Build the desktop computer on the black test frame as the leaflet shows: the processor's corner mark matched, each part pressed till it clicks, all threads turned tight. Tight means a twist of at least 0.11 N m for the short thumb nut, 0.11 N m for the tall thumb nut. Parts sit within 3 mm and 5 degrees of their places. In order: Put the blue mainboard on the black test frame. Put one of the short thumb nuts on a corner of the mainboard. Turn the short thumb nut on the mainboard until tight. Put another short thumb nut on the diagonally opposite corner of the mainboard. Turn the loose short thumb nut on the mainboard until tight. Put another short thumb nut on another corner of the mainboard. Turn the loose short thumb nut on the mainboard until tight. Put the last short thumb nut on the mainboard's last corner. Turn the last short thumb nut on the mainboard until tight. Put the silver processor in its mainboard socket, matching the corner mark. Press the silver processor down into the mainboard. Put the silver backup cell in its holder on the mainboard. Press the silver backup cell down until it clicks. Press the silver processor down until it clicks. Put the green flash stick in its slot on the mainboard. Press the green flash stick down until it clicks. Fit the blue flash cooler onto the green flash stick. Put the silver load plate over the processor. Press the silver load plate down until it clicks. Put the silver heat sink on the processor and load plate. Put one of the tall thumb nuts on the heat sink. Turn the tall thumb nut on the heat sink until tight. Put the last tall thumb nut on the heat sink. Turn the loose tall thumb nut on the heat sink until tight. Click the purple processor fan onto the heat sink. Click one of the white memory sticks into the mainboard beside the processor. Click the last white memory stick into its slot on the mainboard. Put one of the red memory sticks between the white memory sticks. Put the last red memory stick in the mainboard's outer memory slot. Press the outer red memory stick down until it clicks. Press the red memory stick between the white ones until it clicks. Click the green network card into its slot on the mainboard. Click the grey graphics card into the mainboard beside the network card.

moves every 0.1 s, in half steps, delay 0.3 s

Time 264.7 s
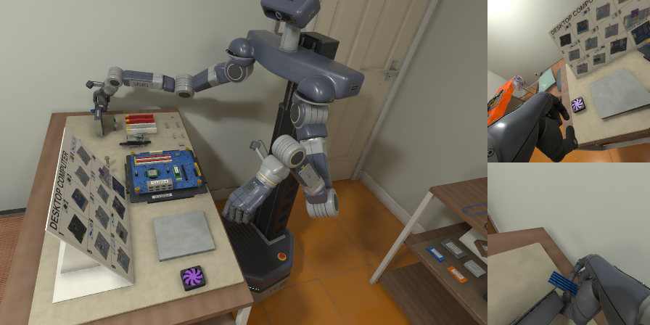C536 R350686584492599490427500568009t517530607i518562609m507544563r490542556l478542551e452644584 L519653397500600500583500556003t518467607i518439608m506457574r490460566l479461559e588659428

Re500514461
Re500510461
Re500508461
Re500506461
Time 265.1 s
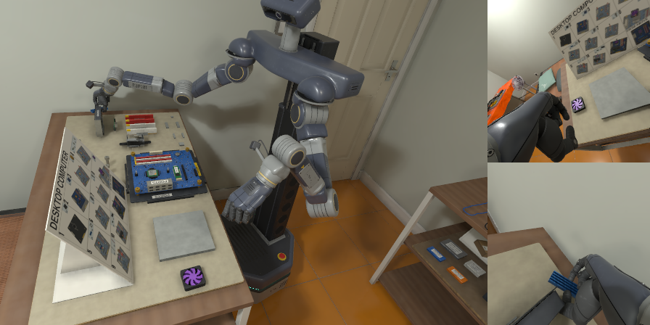C536 R350686584492599490427501568009t517530607i518562609m507544563r490542556l478542551e452648576 L519653397500600500583500556003t518467607i518439608m506457574r490460566l479461559e588659428

Re498502462
Re497500460
R503498501e497498460
Re495494461
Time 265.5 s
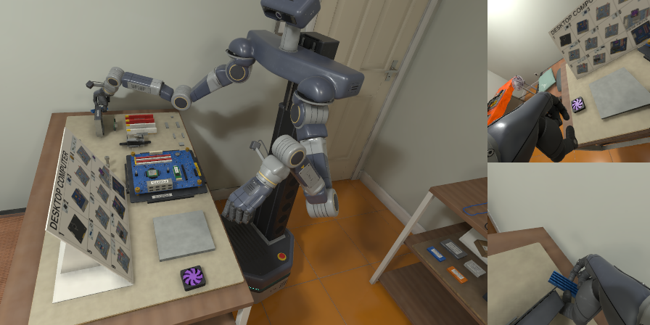C536 R350686584492599490427500568009t517530607i518562609m507544563r490542556l478542551e452649568 L519653397500600500583500556003t518467607i518439608m506457574r490460566l479461559e588659428

Re495490461
Re493488462
Re494488464
Re494484464
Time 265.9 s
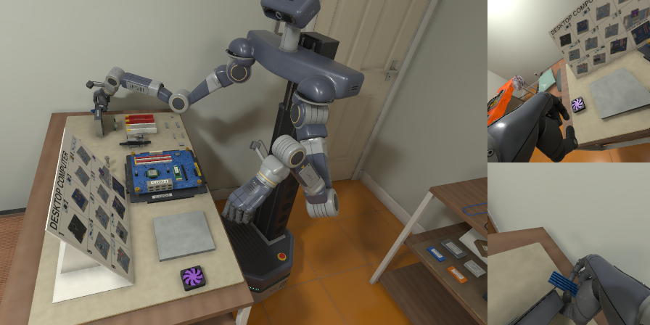C536 R350686584492599490427500568009t517530607i518562609m507544563r490542556l478542551e451648559 L519653397500600500583500556003t518467607i518439608m506457574r490460566l479461559e588659428

Re493482465
Re491478466
R503490501
R503478501
